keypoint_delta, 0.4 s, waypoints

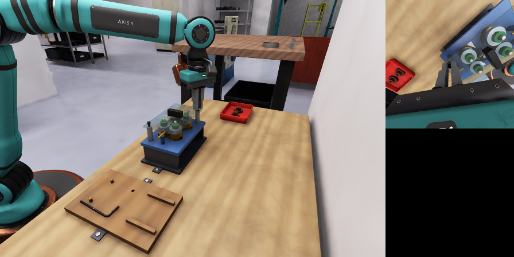R 17 269 633, 0 100 0, -80 0 -60, 9. Camera 412, 0 49 87, 100 0 0

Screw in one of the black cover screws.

R500501499496499476505499528
